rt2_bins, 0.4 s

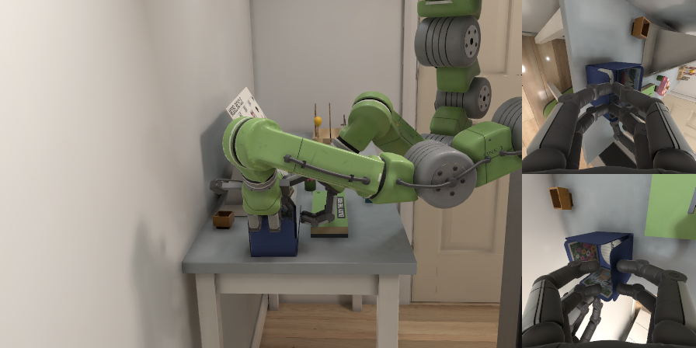R 502 -109 70, 59 -18 -79, -70 37 -61, 20, tips 19 -18 131, 18 18 131, -18 18 131, -18 -18 131. L 571 -75 88, -27 -61 -74, -33 -67 67, 0, tips 18 10 146, 18 -3 143, -18 -7 146, -18 6 146. Base. Camera 880 860 457, -29 -92 -27, -95 32 -5

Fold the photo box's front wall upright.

0 131 126 130 128 128 128 215 128 128 128 128 128 128 128 128 128 128 128 128 128 128 128 128 128 128 255 128 128 128 128 127 128 128 128 128 128 128 128 128 128 128
